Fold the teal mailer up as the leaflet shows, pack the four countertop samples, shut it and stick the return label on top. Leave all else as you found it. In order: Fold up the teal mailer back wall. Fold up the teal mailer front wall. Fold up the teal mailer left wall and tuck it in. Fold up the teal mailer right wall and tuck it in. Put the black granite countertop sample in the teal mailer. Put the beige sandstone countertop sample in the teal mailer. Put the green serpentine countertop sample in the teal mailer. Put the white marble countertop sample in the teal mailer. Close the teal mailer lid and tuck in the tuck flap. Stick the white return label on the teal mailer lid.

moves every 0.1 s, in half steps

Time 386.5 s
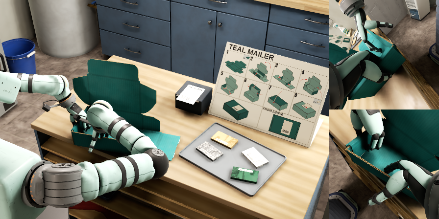C539 R433789561467592477533534588080t513487602i517588604m504584603e488746493 L415788584493600503408492539008t514472604i518452604m503452603e327730584

Ri501503499m499533491 L500444500t500502500i500498500m500497500
Rm499531490 L504408498498496501500t500507500i500493500m500492501e493442504
Rm498524492 L503414501498482501500t499513500i500486501m500486502e492440502
Rm497516494 L504440503498468501500t499513500i500485501m500486502e491450500
Rm496507498 L502470504498450501500t499509500
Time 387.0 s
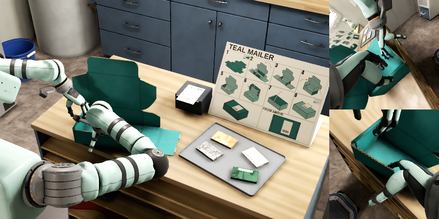C539 R433789561468592479533532589080t513487602i518591603m507614594e488746493 L415770584492600501403492522035t513485604i518437605m503438605e325718584

Rm495500501 L500488504501438502500t500504500m500495501
Rm495496504 L500494504501434502500
Rm494492506 L500496504498432501500
Rm494488508 L501496502498432501500m500499500
Rm494483509 L501496502501432502500
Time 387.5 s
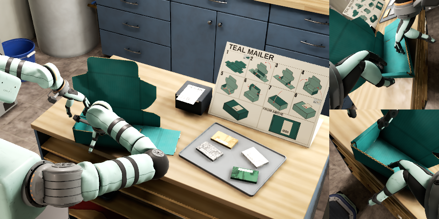C539 R433789562468593479533531589080t513487602i518591603m507613596e488747493 L415769585491600496409490460040t513488604i518435605m503435605e325708584

Rm494479509 L502494504501432502500
Rm494475510 L502494504500432500500
Rm493471510 L501494502500432500500
Rm493468510 L500498504499436503500
Rm494465509 L503514510499446503500
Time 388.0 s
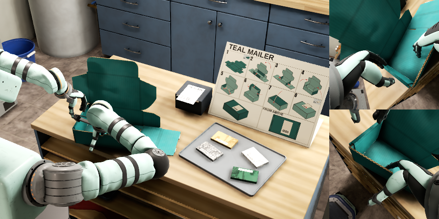C539 R434788562469593480533530590080t513487602i518591603m505607599e488746493 L415769586494599491449489415040t513488604i518435605m503434605e334701582

Rm494462508 L507524512500458500500
Rm495464506 L505514509502478499500
Rm497472503 L502504504
Rm498484501
Rm498497501
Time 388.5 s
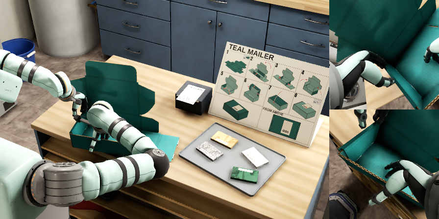C539 R434789561468592478533533589080t513488602i518593603m500568606e488747493 L416772588495599491461490408040t513488604i518435605m503434605e339702582

Rm501512501
Ri499498501m500517500
Ri499497501m500521499 L498500501
Ri498496501m501525498
Ri498495502m502529497
